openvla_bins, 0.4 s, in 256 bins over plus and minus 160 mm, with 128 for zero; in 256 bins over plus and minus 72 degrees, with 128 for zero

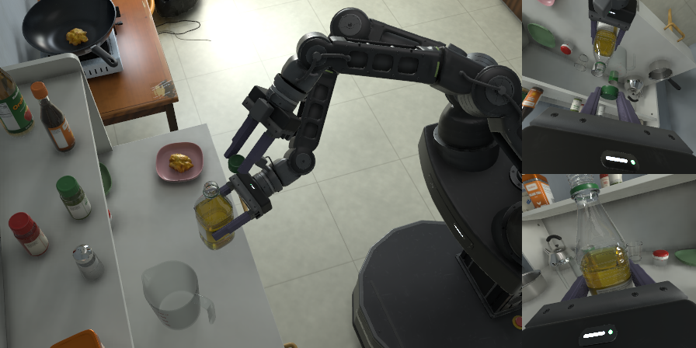R -123 112 1317, -82 55 -16, -55 -70 45, 72. L -46 -27 1129, -56 76 32, 61 64 -46, 35. Camera 2048, -1 -57 -82

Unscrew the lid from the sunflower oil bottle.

96 127 115 154 120 143 155 128 128 128 128 128 128 0
